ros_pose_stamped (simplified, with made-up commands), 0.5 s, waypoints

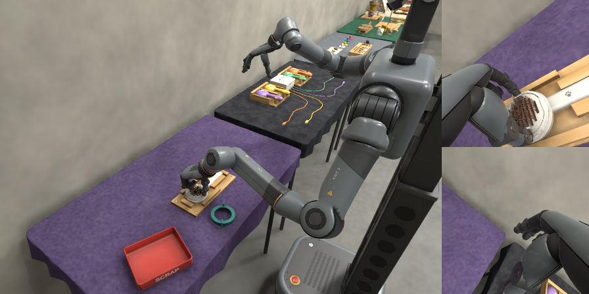R 572 -166 335, 0 0 -100, 100 0 0, 96, tips 17 -13 122, 29 106 124, 6 107 125, -18 107 121. L 547 343 56, 1 0 -100, -100 -9 -1, 36, tips 17 -9 124, 26 -79 125, 6 -44 73, -13 -40 66. Camera 55 984 825, 42 -70 -58, -85 -53 2
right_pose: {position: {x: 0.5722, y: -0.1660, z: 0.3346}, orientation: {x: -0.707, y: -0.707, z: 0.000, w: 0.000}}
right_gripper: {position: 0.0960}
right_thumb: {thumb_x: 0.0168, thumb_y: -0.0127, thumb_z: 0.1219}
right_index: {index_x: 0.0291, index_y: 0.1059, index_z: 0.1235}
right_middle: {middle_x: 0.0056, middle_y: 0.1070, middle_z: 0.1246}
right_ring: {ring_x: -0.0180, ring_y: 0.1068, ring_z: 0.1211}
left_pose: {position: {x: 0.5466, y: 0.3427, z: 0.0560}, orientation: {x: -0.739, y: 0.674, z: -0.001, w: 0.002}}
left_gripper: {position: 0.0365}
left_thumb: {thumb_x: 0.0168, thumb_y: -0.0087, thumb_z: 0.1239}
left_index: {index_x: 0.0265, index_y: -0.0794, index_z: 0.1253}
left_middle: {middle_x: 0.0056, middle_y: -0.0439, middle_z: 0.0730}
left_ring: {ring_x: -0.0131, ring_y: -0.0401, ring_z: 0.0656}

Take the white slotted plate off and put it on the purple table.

right_pose: {position: {x: 0.5721, y: -0.1660, z: 0.3352}, orientation: {x: -0.707, y: -0.707, z: 0.000, w: 0.000}}
left_pose: {position: {x: 0.5458, y: 0.3432, z: 0.0806}, orientation: {x: -0.736, y: 0.677, z: -0.001, w: 0.002}}
left_gripper: {position: 0.0215}
left_thumb: {thumb_x: 0.0177, thumb_y: -0.0189, thumb_z: 0.1229}
left_index: {index_x: 0.0255, index_y: -0.0671, index_z: 0.1233}
left_middle: {middle_x: 0.0056, middle_y: -0.0439, middle_z: 0.0672}
left_ring: {ring_x: -0.0132, ring_y: -0.0401, ring_z: 0.0601}
